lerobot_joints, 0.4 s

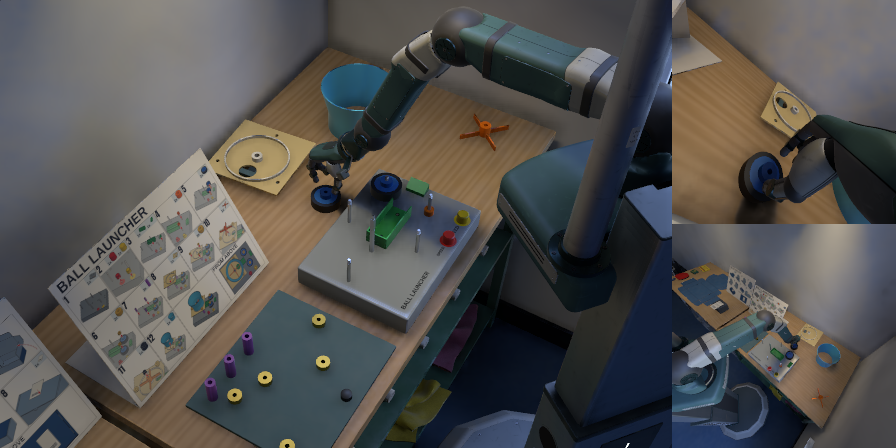R joints -30 85 72 -14 0, 599 325 900, 0 0 -100, 87 49 0, 25, tips 15 19 125, 15 76 126, 6 43 74. Torso joints 941. Base. Camera -683 785 2249, 63 -24 -74, -35 -94 0
{"j1.pos": -29.7, "j2.pos": 84.6, "j3.pos": 72.1, "j4.pos": -13.6, "j5.pos": 0.1, "grip.pos": 26, "thumb_x.pos": 15.3, "thumb_y.pos": 19.4, "thumb_z.pos": 124.8, "index_x.pos": 15.3, "index_y.pos": 75.5, "index_z.pos": 125.6, "middle_x.pos": 6.0, "middle_y.pos": 43.1, "middle_z.pos": 73.8, "t1.pos": 940.9, "forward.pos": 0.0, "left.pos": 0.0, "turn_left.pos": 0.0}

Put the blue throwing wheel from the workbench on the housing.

{"j1.pos": -29.7, "j2.pos": 88.4, "j3.pos": 68.2, "j4.pos": -13.6, "j5.pos": 0.1, "grip.pos": 14, "thumb_x.pos": 15.2, "thumb_y.pos": 27.7, "thumb_z.pos": 124.8, "index_x.pos": 15.4, "index_y.pos": 67.0, "index_z.pos": 125.6, "middle_x.pos": 5.9, "middle_y.pos": 43.3, "middle_z.pos": 73.6, "t1.pos": 940.9, "forward.pos": 0.0, "left.pos": 0.0, "turn_left.pos": 0.0}
